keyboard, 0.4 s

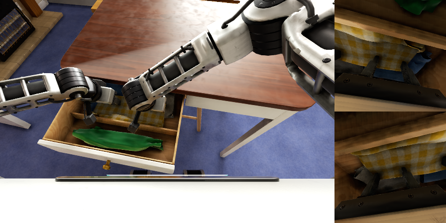R -55 492 287, 7 92 39, -98 0 17, 60. L -220 492 309, 6 94 34, -98 0 18, 60. Base. Head 0 62. Camera 1191, 0 88 47, 100 0 0

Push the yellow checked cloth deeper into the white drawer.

L> d1 r1 w6 i3 l1
